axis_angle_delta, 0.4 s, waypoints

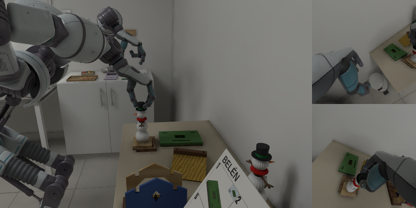R 605 -284 200, 0 1 -100, 95 -32 0, 21, tips 21 37 153, 33 78 154, 9 79 154. L 587 22 323, 0 1 -100, -99 12 0, 41, tips 22 -16 147, 22 -101 148, 8 -54 93. Base. Camera 549 -1213 522, 12 94 -33, 99 -13 -1

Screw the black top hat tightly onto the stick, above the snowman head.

right position: 0.0 0.2 -0.1; rotation: -0.01 0.00 -1.00 49.0; gripper: 0.6; thumb: 0.4 1.8 -0.5; index: -0.2 -1.0 -0.3; middle: 0.0 -0.7 -0.3
left position: 0.0 0.1 0.0; rotation: -0.98 0.14 -0.15 0.1; gripper: 4.1; thumb: 0.0 0.0 0.0; index: 0.0 0.0 0.0; middle: 0.0 0.0 0.0
base: 0.0 0.0 0.0
